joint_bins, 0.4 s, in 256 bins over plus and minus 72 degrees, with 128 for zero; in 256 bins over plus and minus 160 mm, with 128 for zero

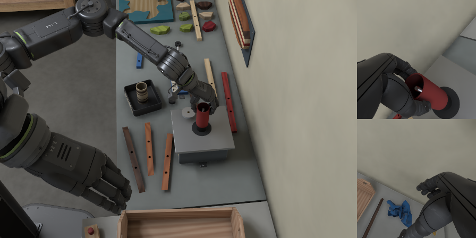R joints 163 19 -147 56 -38 81 -165, 522 -224 669, 0 0 -100, 100 0 0, 81, tips 13 -10 103, 18 89 104, 3 90 105, -11 90 102, -24 88 86. L joints 95 51 -104 82 69 -50 45, 648 301 205, 1 -1 -100, -100 -5 -1, 33, tips 12 -15 104, 17 -62 106, 4 -60 105, -11 -55 102, -24 -56 92. Torso joints 778. Base. Camera 678 -447 1147, -9 60 -80, 99 15 0

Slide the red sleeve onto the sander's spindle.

128 128 128 128 128 128 128 255 128 128 128 128 128 128 128 128 128 128 128 128 128 128 128 123 127 128 126 124 132 130 58 128 128 128 128 128 128 128 128 128 128 128 128 128 128 128 128 128 128 128
